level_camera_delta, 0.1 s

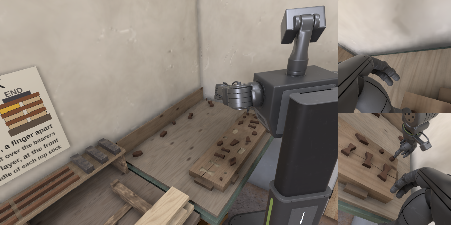R 649 683 1108, -3 100 4, -57 -5 82, 50, tips 13 8 104, 20 70 105, 5 71 106, -9 34 56, -18 33 50. L 480 751 1324, -1 100 5, 14 5 -99, 46, tips 13 -11 104, 20 -70 106, 5 -71 105, -8 -34 55, -18 -33 50. Base. Camera 837, -5 47 88, 99 11 0

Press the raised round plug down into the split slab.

R500500501500500500500t500500500i500500500m500500500r500500500l500500500 L498503500502500501509t499509501i500500500m500500500r500499500l500500500 B500500500
